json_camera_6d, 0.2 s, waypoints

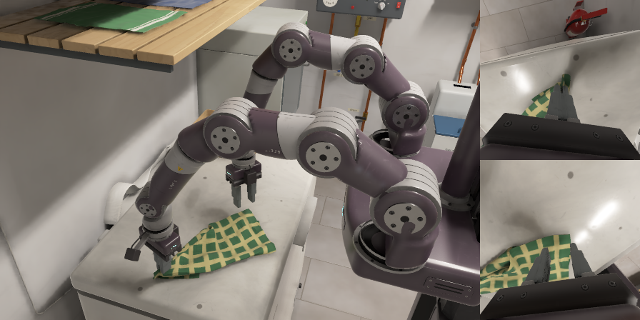R 13 119 1193, 2 88 48, 85 -27 45, 40. L -189 262 986, -2 80 60, -76 -41 51, 2. Base. Camera 812, 2 -84 -54
{"right": {"position": [0.013, 0.119, 1.193], "rotation": [-0.520, -0.400, 0.755, 0.854, -0.267, 0.447], "gripper": 0.040}, "left": {"position": [-0.189, 0.262, 0.986], "rotation": [-0.650, 0.446, -0.615, -0.759, -0.406, 0.508], "gripper": 0.002}, "base": [0.000, 0.000, 0.000]}

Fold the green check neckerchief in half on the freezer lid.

{"right": {"position": [0.007, 0.147, 1.205], "rotation": [-0.521, -0.403, 0.752, 0.853, -0.268, 0.448], "gripper": 0.040}, "left": {"position": [-0.190, 0.261, 0.986], "rotation": [-0.653, 0.441, -0.616, -0.757, -0.407, 0.511], "gripper": 0.000}, "base": [0.000, 0.000, 0.000]}
